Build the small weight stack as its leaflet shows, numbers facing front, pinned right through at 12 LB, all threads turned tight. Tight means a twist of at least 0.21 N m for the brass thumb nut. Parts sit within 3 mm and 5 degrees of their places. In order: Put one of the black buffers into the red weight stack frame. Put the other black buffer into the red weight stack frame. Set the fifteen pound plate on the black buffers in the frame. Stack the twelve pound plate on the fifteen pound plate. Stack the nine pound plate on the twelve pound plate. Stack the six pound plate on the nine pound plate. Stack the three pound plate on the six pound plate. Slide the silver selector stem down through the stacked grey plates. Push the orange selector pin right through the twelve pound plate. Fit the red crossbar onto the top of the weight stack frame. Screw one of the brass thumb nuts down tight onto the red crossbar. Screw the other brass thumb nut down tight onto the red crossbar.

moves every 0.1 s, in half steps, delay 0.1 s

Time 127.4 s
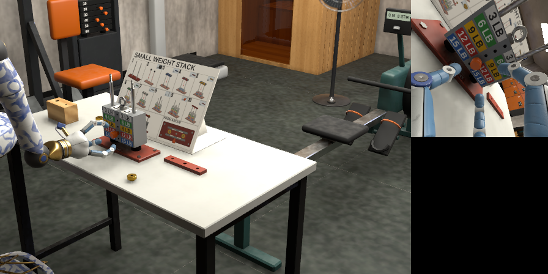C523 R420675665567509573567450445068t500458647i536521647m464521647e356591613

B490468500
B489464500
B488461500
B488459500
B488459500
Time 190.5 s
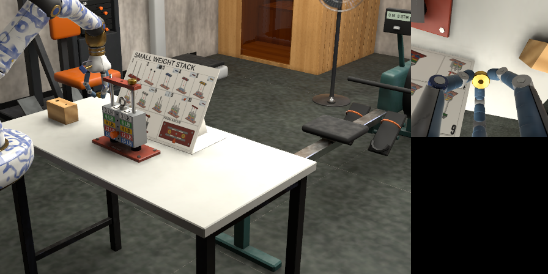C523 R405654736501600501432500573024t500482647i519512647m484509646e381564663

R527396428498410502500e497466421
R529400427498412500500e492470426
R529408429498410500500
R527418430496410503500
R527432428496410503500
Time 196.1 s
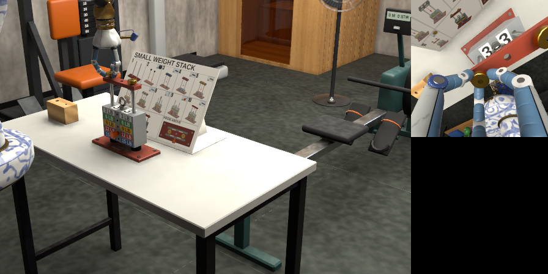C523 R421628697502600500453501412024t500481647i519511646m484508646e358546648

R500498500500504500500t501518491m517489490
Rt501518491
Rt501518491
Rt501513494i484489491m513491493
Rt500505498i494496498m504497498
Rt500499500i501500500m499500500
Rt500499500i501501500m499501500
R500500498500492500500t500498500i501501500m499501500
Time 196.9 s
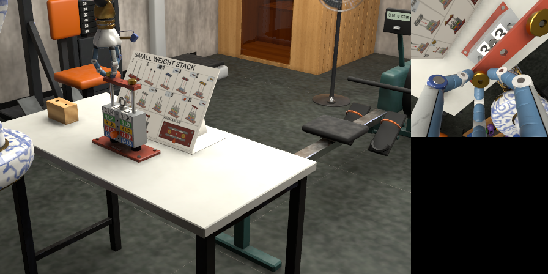C523 R421628697502600500449501414027t500480647i521512647m483509647e358546648

R500498498500454500500t500498500i501501500m498501500
R501496496498412502500t500494500i504502500m495503500
R501496496498394502500t500492500i506503500m493504500
R502498498498390502500t500494500i504502500
R502498498498388502500i501500499e512502488
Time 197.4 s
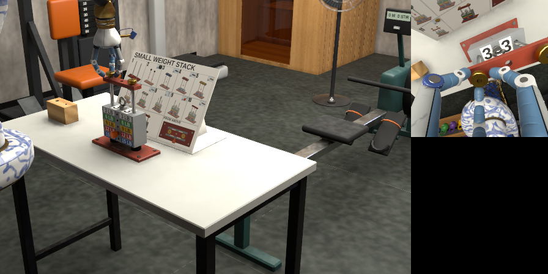C523 R422627697501600500501500400037t500473647i524514647m478512647e359546647

R502500498501390504500
R503500495500390502500
R502500498500390502500
R502498500500390502500
R504500501500388502500
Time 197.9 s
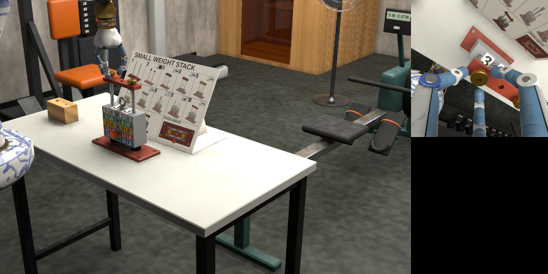C523 R422627696500600500592500460042t500471647i525514646m475514647e362547644

R502500502500388500500
R502500502500390500500
R500498502500390500500e516504487
R500500502500390502500
R500500500500390502500
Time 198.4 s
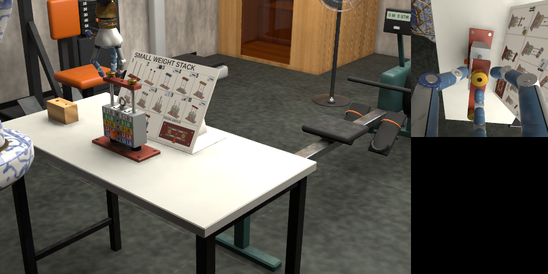C523 R423627697500600500581500559042t500471647i525514646m475514647e365548641

R500500502500390500500
R500500502500390500500
R500500502500388500500
R498500502500388500500
R498500502500390500500e519508482
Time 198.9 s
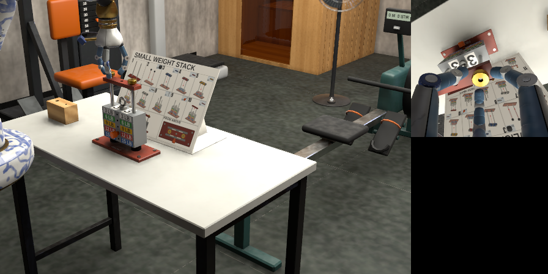C523 R423627697500600500500500600042t500471647i525514646m475514647e367548639

R498498500500390502500
R498498498498390502500
R498500500500390500500
R498500502500390500500
R498502498500390500500
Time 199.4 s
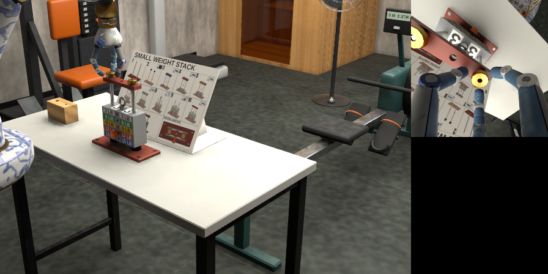C523 R422627697500600500414500551042t500471647i525514646m475514647e372550635

R498502498500388500500e528514474
R498502498500388500500
R500502498500398502500
R498502498500436502500
R500500500500478500500
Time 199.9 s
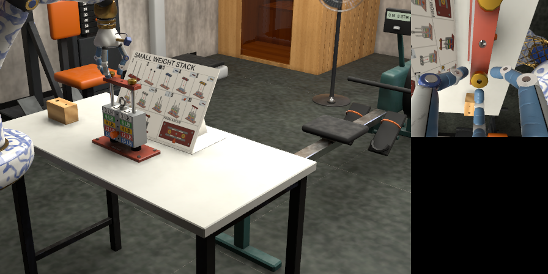C523 R422627697500600500412500453042t500471647i525514646m475514647e379554628

hold
hold
Rt500504500i499499501m503499500
Rt500506500i497498501m505498500
R498500500500502500500t500506499i496498500
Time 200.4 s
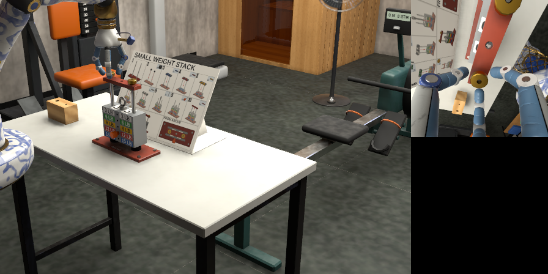C523 R422627697500600500417500444040t500473647i525514647m476514647e379555628

Rt500506500i495497500m504498500
R500498500500502500500t500506500i495497500m504497500
R500498500500502500500t500501500i495498500m504497500
R500500500500502500500t500499499i495497500m504497500
R500500500500502500500i499500500m505498500
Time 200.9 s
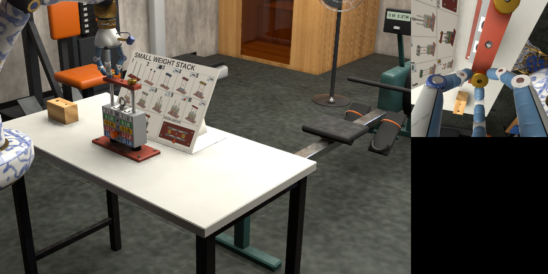C523 R422627697500600500416500446028t500478648i519511647m482510647e379555628

R500500500500502500500t500509497i492496496m507496497
R500500500500510500500t500520492i479488487m520489488
R500500500500544500500t500523489i473485482m525486482
R500500500500582500500i474485483m524486483
R500500500500602500500t500522488i473484482m525485482
